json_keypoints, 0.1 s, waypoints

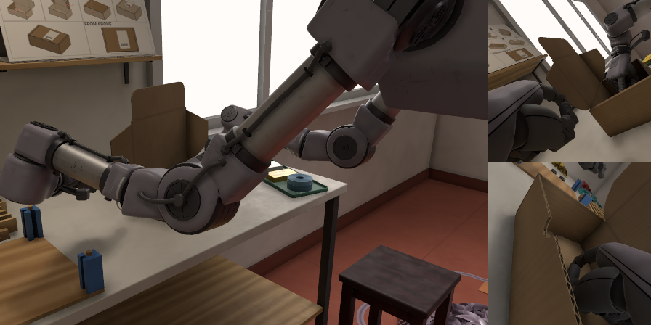R 590 -88 2, 12 10 -99, 48 87 14, 0, tips 33 79 94, 26 110 121, 5 40 64, -11 38 58, -27 36 55. L 625 204 105, 24 -52 -82, -35 74 -57, 0, tips 33 -78 94, 26 -110 121, 5 -40 64, -11 -37 59, -27 -36 54. Base. Camera -132 776 472, 53 -79 -31, -83 -56 3
{"right": {"points": [575.9, -99.9, 121.0, 585.3, -96.7, 1.0, 594.8, -79.4, 3.9], "thumb": [32.9, 78.6, 94.4], "index": [26.5, 110.0, 120.9], "middle": [5.0, 40.0, 63.9], "ring": [-11.3, 37.8, 58.4], "little": [-26.9, 36.4, 54.7]}, "left": {"points": [595.6, 266.2, 203.2, 621.2, 211.6, 98.9, 628.2, 196.7, 110.3], "thumb": [33.0, -78.4, 94.3], "index": [26.4, -109.6, 121.0], "middle": [5.0, -40.1, 63.9], "ring": [-11.2, -37.4, 58.5], "little": [-26.9, -36.5, 54.5]}, "base": [0.0, 0.0, 0.000]}

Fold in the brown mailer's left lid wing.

{"right": {"points": [576.0, -99.7, 108.6, 585.4, -96.5, -11.5, 594.9, -79.2, -8.6], "thumb": [33.9, 79.2, 94.6], "index": [26.5, 109.0, 121.9], "middle": [5.0, 40.1, 64.4], "ring": [-11.0, 37.8, 58.4], "little": [-26.8, 36.4, 54.6]}, "left": {"thumb": [32.8, -78.8, 94.8], "index": [26.9, -109.6, 121.0], "middle": [5.0, -40.7, 63.6], "ring": [-11.0, -37.5, 58.2], "little": [-26.7, -35.7, 54.6]}, "base": [0.1, 0.0, 0.000]}
